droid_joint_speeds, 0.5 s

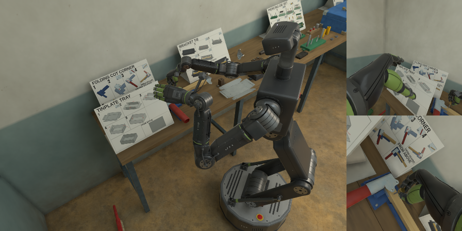R joints 61 11 -39 62 23 -76 28, 686 -131 143, 1 -1 -100, 100 0 1, 7, tips 15 34 124, 21 60 125, 4 53 125, -13 51 122, -28 53 109. L joints 45 31 8 134 40 -95 62, 485 247 448, 63 -55 -55, -78 -46 -43, 96, tips 15 12 123, 21 -106 124, 4 -106 125, -13 -107 122, -28 -104 102. Torso joints 455. Base. Camera -8 1012 1172, 38 -60 -70, -89 -45 -9

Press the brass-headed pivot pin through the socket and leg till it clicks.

[0.03, -0.08, -0.03, -0.18, -0.06, 0.15, 0.00, 1.00, 0.000, 0.000, 0.000, 0.000, 0.000, 0.000, 0.000, 0.000, 0.000, 0.000, 0.000, 0.000, 0.000, 0.000, 0.000, 0.00, 0.00, 0.00, 0.00, 0.00, 0.00, 0.00, 0.00, 0.000, 0.000, 0.000, 0.000, 0.000, 0.000, 0.000, 0.000, 0.000, 0.000, 0.000, 0.000, 0.000, 0.000, 0.000, 0.000, 0.000, 0.000, 0.000]
